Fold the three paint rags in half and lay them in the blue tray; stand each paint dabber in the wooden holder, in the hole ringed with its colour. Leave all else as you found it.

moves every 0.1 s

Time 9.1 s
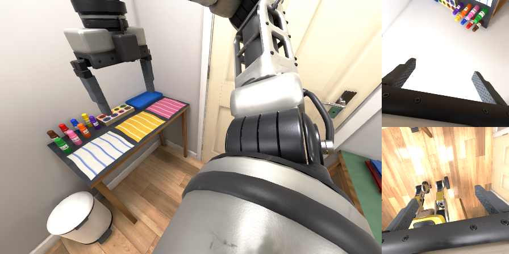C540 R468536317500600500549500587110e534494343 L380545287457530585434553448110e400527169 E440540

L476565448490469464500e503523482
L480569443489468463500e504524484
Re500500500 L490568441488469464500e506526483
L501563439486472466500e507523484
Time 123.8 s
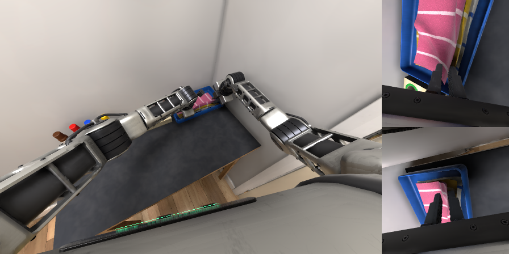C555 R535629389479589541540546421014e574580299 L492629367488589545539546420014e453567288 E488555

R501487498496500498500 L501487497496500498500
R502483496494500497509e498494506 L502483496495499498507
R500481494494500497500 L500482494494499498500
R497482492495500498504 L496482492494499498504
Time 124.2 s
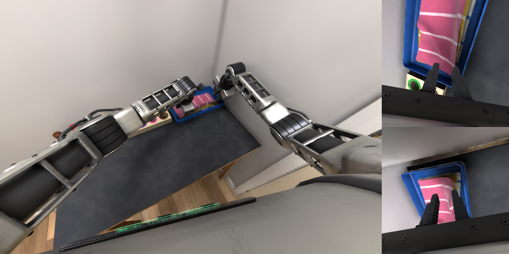C555 R535622387483592534541538417029e573577301 L492622365490592538542538417029e451564290 E488555

R493483490496500498500 L492482490495500499500
R490484487496500498504 L490484488495500499504
R487486486496500498500 L487486485495499499500
R486488485496500498500 L485488485495499500500
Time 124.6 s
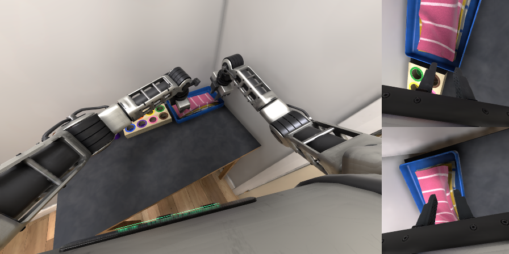C555 R531615381486595529542532415033e573576303 L487615359492595531543532415033e443564290 E488555

R488492488497500498500 L488492488496500500500
R492495492498500499500 L492495492
R496498496
R498500499499500500503 L498500499499499500500
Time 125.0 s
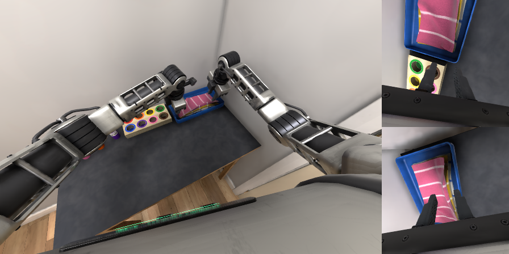C555 R528613378487596527543529415033e572576303 L484613356492595528543529414033e438564289 E488555

hold
L500500500500500500500
hold
hold
hold
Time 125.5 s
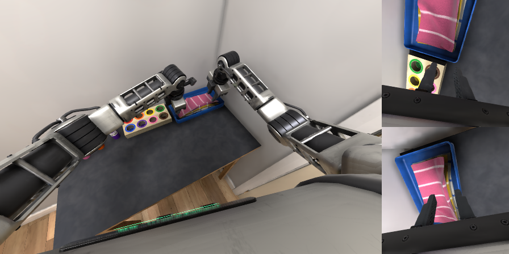C555 R528613378487596526543529414036e572576303 L484613356492596528543529414033e438564289 E488555

L498498498500498500503
L496496496501495499504
L492493492502490498500
L488490489503486497500e484502496
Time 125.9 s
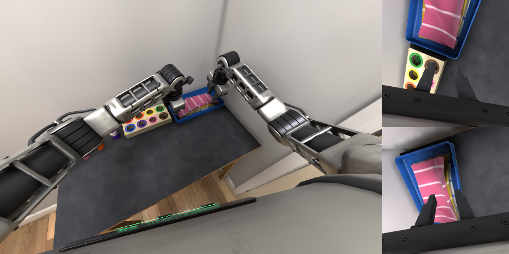C555 R528614378487596526543529414036e572576303 L482611353490595529553530420037e436565288 E488555

L486488488503485497500
L486489488503484497503
L486490488503483497500
L485491489503484497500
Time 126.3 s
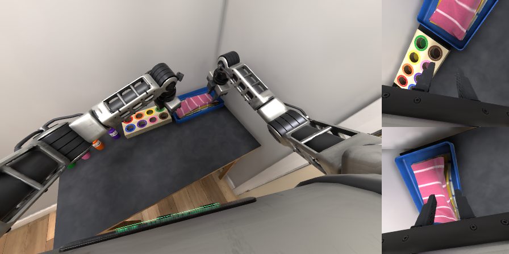C555 R528614378487596526543529414036e572576303 L476606348488594531571530437040e429567285 E488555

L485493491503484497500
L485495492502484496500
L486496492502484495500
L485496493503484495503
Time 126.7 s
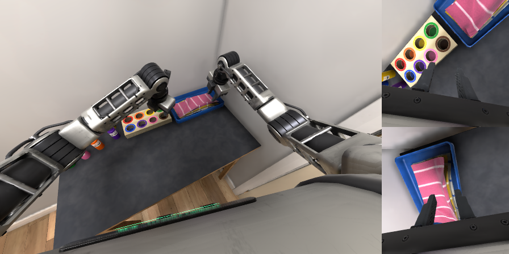C555 R528614378487596526543529414036e572576303 L469604345486594532586527457041e424570282 E488555

L485496492503485494500
L485496493503485494500
L485496493503484495500
L486496493503484495500
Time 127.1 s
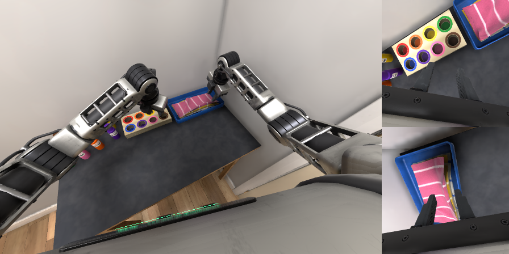C555 R528614378487596526543529414036e572576303 L463602341486593533596521480043e420573277 E488555

L486497494503485494500
L485497494503485494500
L485497494503484495500
L485498494503484495500
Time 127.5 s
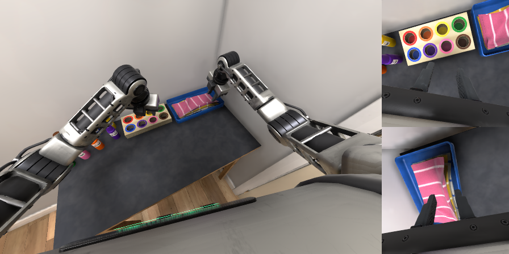C555 R528614378487596526543529414036e572576303 L456601339487593535599513504043e417576273 E488555

L486498495503485494500
L485499495503485494503
L486499496503485495500
L487499497503486495500
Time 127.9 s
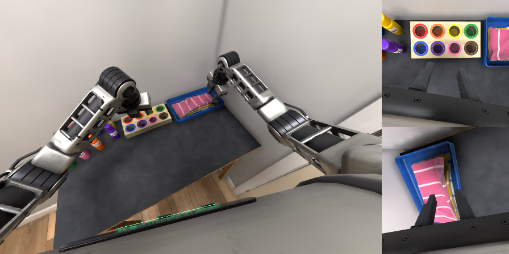C555 R528614378487596526543529414036e572576303 L451600337487592536597505524046e414579268 E488555

L490500498502490496500
L494500499502494498500
L497500500501497499500
L499500500
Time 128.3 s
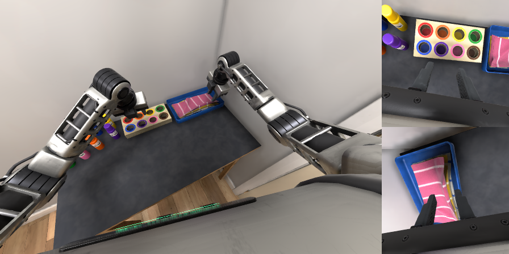C555 R528614378487596526543529414036e572576303 L448600336487592537594500535046e413580266 E488555

hold
hold
L495500499
L487500498e489497495
L476500497e482495490
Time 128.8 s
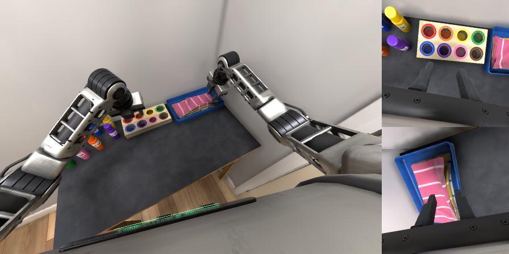C555 R528614378487596526543529414036e572576303 L444600336487592537594500535046e411579265 E488555

L467500496
L462501496
L460502496
L459503495
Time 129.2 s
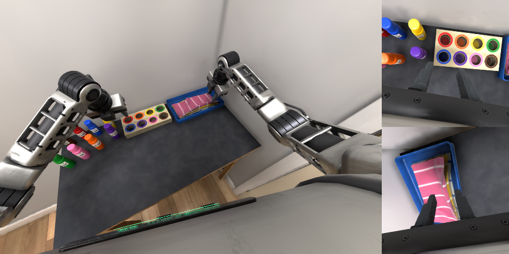C555 R528614378487596526543529414036e572576303 L427601334487592537594500535046e402577257 E488555

L459502496
L460503496500499501500
L460503496
L460503496
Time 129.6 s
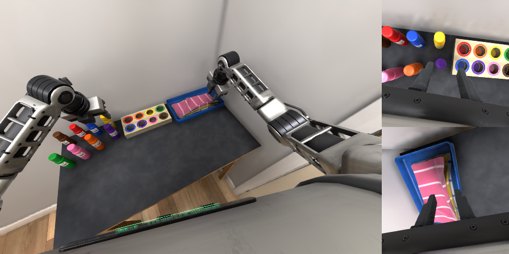C555 R528614378487596526543529414036e572576303 L410602332486592537594500535046e394574249 E488555

L460503496
L460505496
L460507496
L461509496
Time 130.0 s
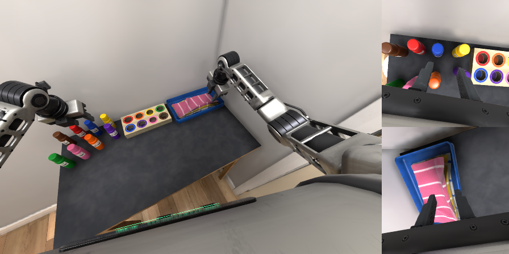C555 R528614378487596526543529414036e572576303 L392604330486592537594500535046e388570241 E488555

L461510497
L462511497
L465511497
L474508498
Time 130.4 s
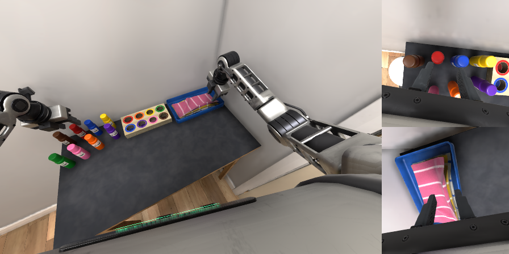C555 R528614378487596526543529414036e572576303 L377609329486592537594500535046e386568237 E488555

L484505499
L492502499
hold
hold
hold
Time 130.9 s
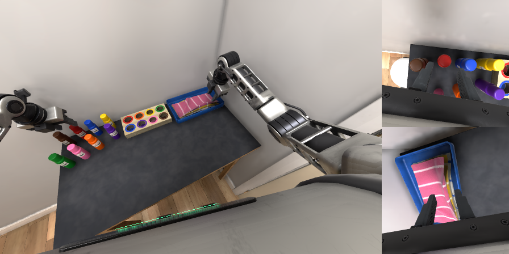C555 R528614378487596526543529414036e572576303 L374610329486592537594500535046e385567237 E488555

L500503501
L499505503
L498508505
L497511506
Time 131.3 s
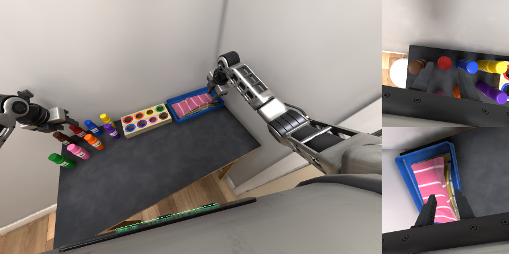C555 R528614378487596526543529414036e572576303 L373613330486592537594500535046e386568238 E488555

L497514506499501499500
L497514506
L498514506500500500500
L498513505
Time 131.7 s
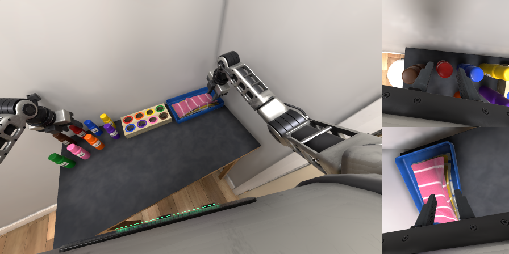C555 R528614378487596526543529414036e572576303 L372619333487592536594500535046e388570241 E488555

L499510504
L499506503
L499503501
hold
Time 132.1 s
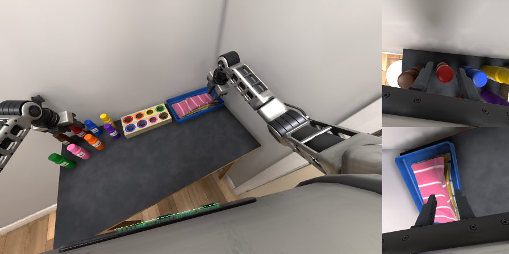C555 R528614378487596526543529414036e572576303 L372621334487592536594500535046e389571242 E488555

hold
L500500500500500500495
hold
L500500500500500500495
L500500500500500500495
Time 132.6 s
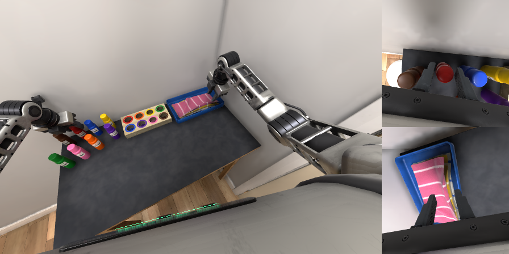C555 R528614378487596526543529414036e572576303 L372621334487592536594500535039e389571242 E488555

L500500500500500500495
L500500500500500500495
L500500500500500500495
L500500500500500500495
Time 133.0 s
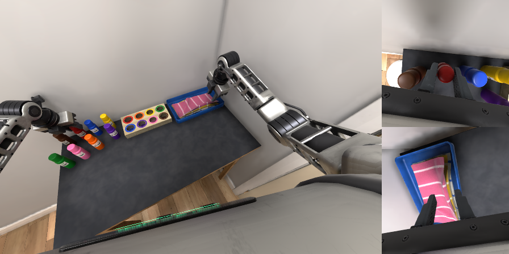C555 R528614378487596526543529414036e572576303 L372621334486592536594500535030e389571242 E488555

hold
L500500500500500500495
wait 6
L500492500
L500483500
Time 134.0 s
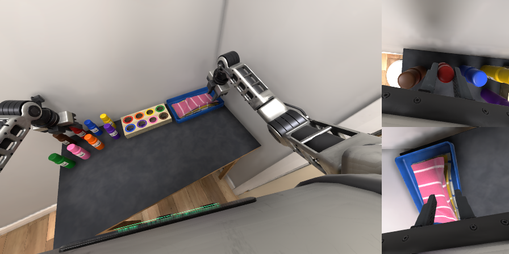C555 R528614378487596526543529414036e572576303 L372621333487592536594500535029e389571242 E488555

L500469500
L500460500
L500459500
L500462500
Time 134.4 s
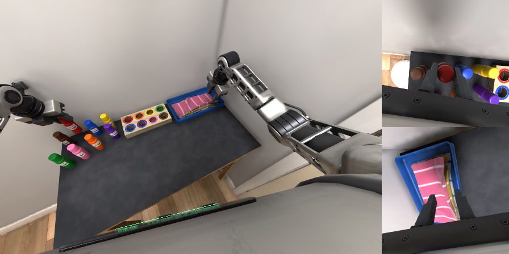C555 R528614378487596526543529414036e572576303 L371605333486592536594500535029e386566243 E488555

L505468502
L510474505
L523482510
L535488515501500500500e507501517
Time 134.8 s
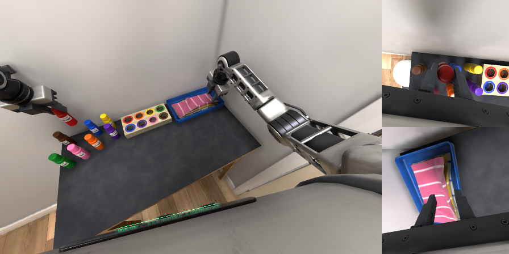C555 R528614378487596526543529414036e572576303 L377593336486592536594500535029e386564247 E488555

L540494518
L539498517
L538501517
L538500517
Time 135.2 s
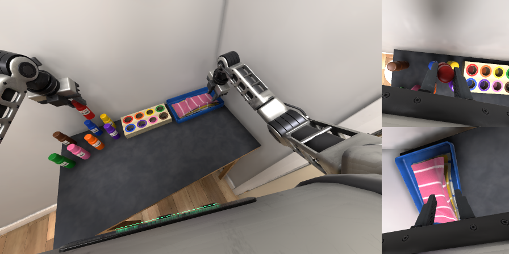C555 R528614378487596526543529414036e572576303 L391592342486592537594500535029e391566256 E488555

L538500517
L538500516
L538503517
L537507516
